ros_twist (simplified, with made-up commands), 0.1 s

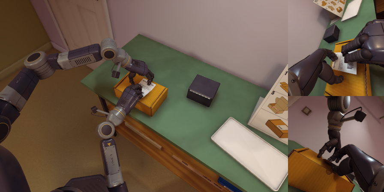R 568 -20 917, 84 3 -55, 54 2 84, 11, tips 15 33 124, 23 59 125, 6 59 124, -10 43 58, -22 41 53. L 630 9 907, 7 3 -100, -61 79 -2, 61, tips 15 -9 124, 24 -84 125, 6 -85 125, -10 -40 66, -21 -40 59. Base. Camera 174 -384 1598, 46 38 -80, 60 -80 -3

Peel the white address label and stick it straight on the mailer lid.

right_twist: {linear: {x: -0.077, y: -0.010, z: 0.009}, angular: {x: 0.00, y: 0.01, z: 0.03}}
right_gripper: {position: 0.019}
right_thumb: {thumb_x: 0.000, thumb_y: 0.000, thumb_z: 0.000}
right_index: {index_x: 0.009, index_y: 0.003, index_z: 0.009}
right_middle: {middle_x: 0.000, middle_y: 0.000, middle_z: 0.000}
right_ring: {ring_x: 0.000, ring_y: -0.002, ring_z: 0.013}
right_little: {little_x: -0.001, little_y: -0.005, little_z: 0.014}
left_twist: {linear: {x: 0.002, y: 0.003, z: 0.000}, angular: {x: 0.00, y: 0.00, z: 0.00}}
left_gripper: {position: 0.062}
left_thumb: {thumb_x: 0.000, thumb_y: 0.000, thumb_z: 0.000}
left_index: {index_x: 0.000, index_y: 0.000, index_z: 0.000}
left_middle: {middle_x: 0.000, middle_y: 0.000, middle_z: 0.000}
left_ring: {ring_x: 0.000, ring_y: 0.000, ring_z: 0.000}
left_little: {little_x: 0.000, little_y: 0.000, little_z: 0.000}
cmd_vel: {linear: {x: 0.000, y: 0.000}, angular: {z: 0.00}}
